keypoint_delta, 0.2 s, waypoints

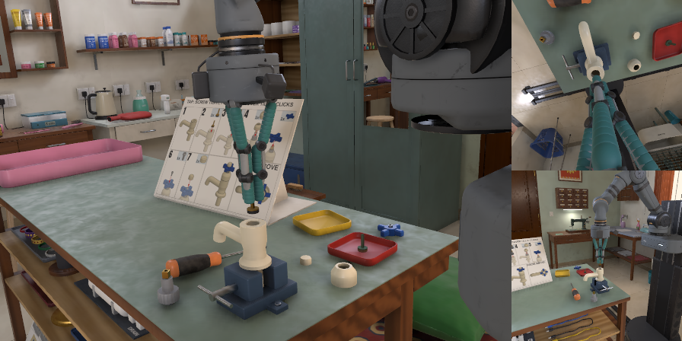R -17 194 651, 1 100 0, 36 0 93, 4. Base. Camera 365, -1 24 97, 100 6 0

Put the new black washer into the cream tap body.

R499502501502500503499500495
